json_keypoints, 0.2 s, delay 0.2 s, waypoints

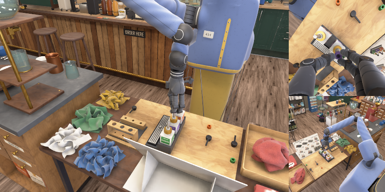R 716 -67 196, 3 1 -100, 77 64 3, 9, tips 0 -16 176, 15 19 178, -15 13 177. Base. Camera 1486 165 803, -74 -38 -56, -45 89 -1
{"arm": {"points": [712.6, -69.0, 316.0, 705.1, -76.8, 195.6, 727.8, -58.0, 196.5], "thumb": [0.0, -16.2, 175.8], "index": [15.2, 18.8, 178.4], "middle": [-15.2, 12.8, 177.1]}, "base": [0.0, 0.0, 0.000]}

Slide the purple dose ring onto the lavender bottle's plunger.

{"arm": {"points": [713.8, -69.3, 293.5, 708.4, -74.2, 173.3, 723.8, -61.5, 173.8], "thumb": [0.0, -9.4, 173.1], "index": [15.2, 10.4, 175.4], "middle": [-15.2, 10.6, 176.6]}, "base": [0.0, -0.1, -0.001]}
